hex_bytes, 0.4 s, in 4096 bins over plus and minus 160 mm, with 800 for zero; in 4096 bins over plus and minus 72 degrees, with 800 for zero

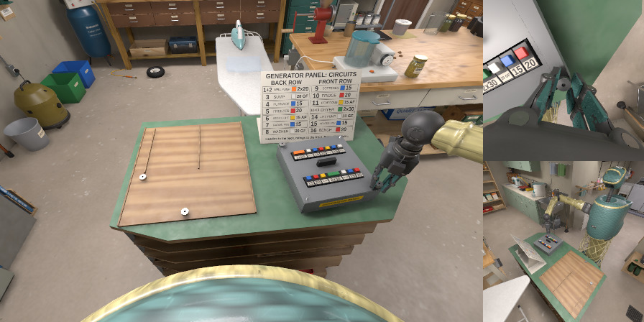R 461 592 438, 0 100 0, 86 0 -51, 23. Base. Head -1 48. Camera 1565, 0 74 67, 100 0 0

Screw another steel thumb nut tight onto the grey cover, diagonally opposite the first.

7FA8078028087F8CD9E51800800800800800
